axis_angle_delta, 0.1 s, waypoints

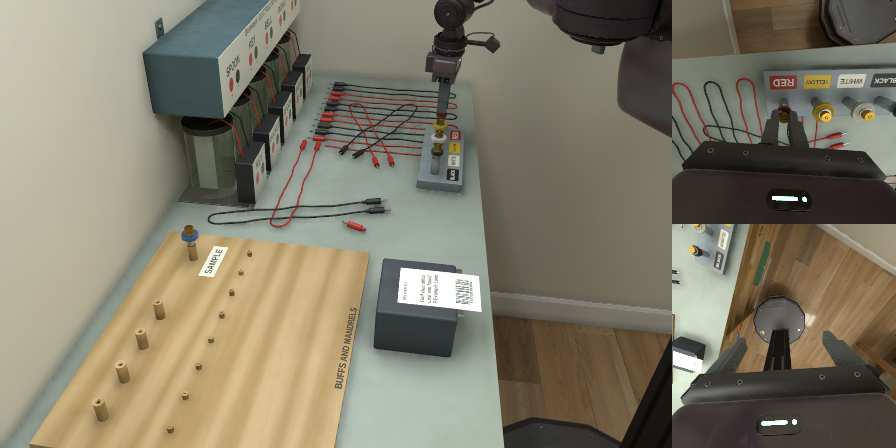R 300 -69 322, 0 0 -100, 0 -100 0, 110. L 627 65 92, 0 0 -100, -79 62 0, 13. Base. Camera -436 731 635, 76 -30 -58, -36 -93 1

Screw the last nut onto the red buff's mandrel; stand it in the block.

right position: 0.0 0.0 0.0; rotation: -0.19 -0.98 0.06 0.1
left position: -0.2 0.1 0.0; rotation: 0.00 0.00 -1.00 27.5; gripper: 0.0
base: -0.1 0.1 0.0
